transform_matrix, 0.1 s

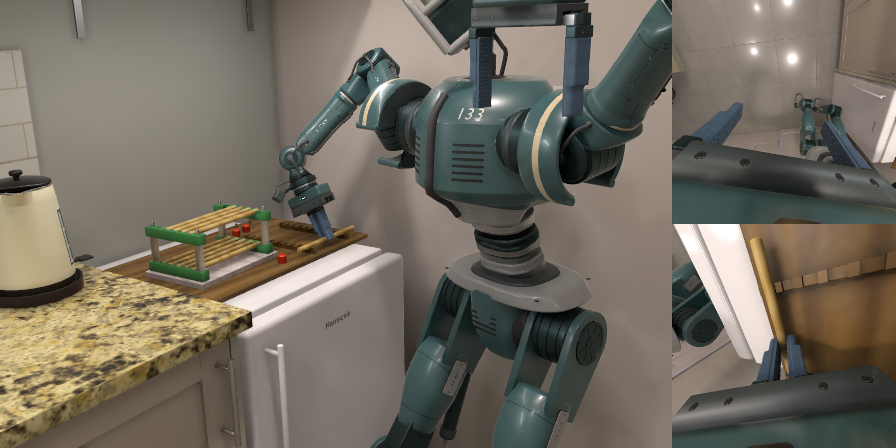R 59 -501 36, -15 43 -89, 30 -84 -45, 10. L 389 412 454, 0 0 -100, 0 -100 0, 110. Base. Camera 961 920 535, -53 -81 -27, -83 56 -4
right matrix: 0.942 0.298 -0.152 0.059 0.334 -0.841 0.426 -0.501 -0.001 -0.452 -0.892 0.036; gripper: 0.010
left matrix: 1.000 0.000 0.000 0.389 0.000 -1.000 0.000 0.412 0.000 0.000 -1.000 0.454; gripper: 0.110
base: 0.000 0.000 0.000

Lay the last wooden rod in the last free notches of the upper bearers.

right matrix: 0.942 0.299 -0.150 0.060 0.334 -0.842 0.423 -0.501 0.000 -0.449 -0.894 0.063; gripper: 0.008
